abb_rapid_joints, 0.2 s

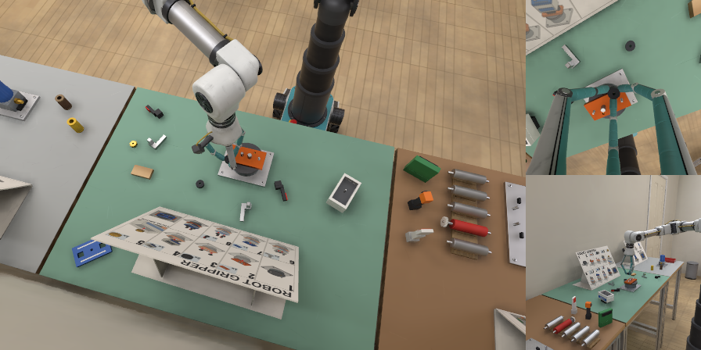R joints 83 41 -97 103 81 -80 -153, 587 -170 100, 1 0 -100, -81 -58 -1, 18, tips 0 -15 199, 14 8 200, -13 8 199. Torso joints 413. Base. Camera 924 12 875, -38 -9 -92, -29 96 2
MoveAbsJ [83.2,41.0,-96.6,102.5,81.1,-80.0,-152.7], vmax, fine, tool0;
g_MoveTo 18.4;
Set_thumb [0.0,-15.4,198.9];
Set_index [13.9,8.2,199.7];
Set_middle [-13.3,7.6,199.3];
Set_torso [413.4];
Set_base [0.0,0.0,0.0];

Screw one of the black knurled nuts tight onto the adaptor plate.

MoveAbsJ [83.6,44.3,-97.9,109.4,80.5,-80.0,-154.6], vmax, fine, tool0;
g_MoveTo 3.4;
Set_thumb [0.0,-4.1,195.0];
Set_index [-2.5,-1.6,193.4];
Set_middle [2.9,-0.4,193.3];
Set_torso [412.4];
Set_base [0.0,-0.1,0.0];
